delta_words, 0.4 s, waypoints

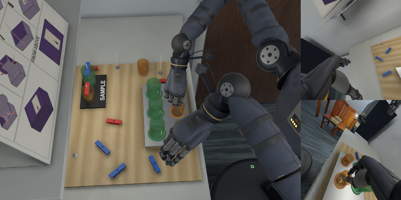R 102 1040 734, -2 100 -6, -14 -6 -99, 0, tips 15 38 125, 16 54 126, 6 44 73, -10 40 65, -21 39 58. L 83 795 426, 0 100 0, 89 0 45, 96, tips 15 12 123, 21 -106 124, 4 -106 125, -13 -107 122, -28 -104 102. Camera 1140, 0 81 58, 100 0 0

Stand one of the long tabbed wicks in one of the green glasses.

R right 0 tipaway 0 open 7t500493500i499508500m500500500r500500501l500500501 L right 0
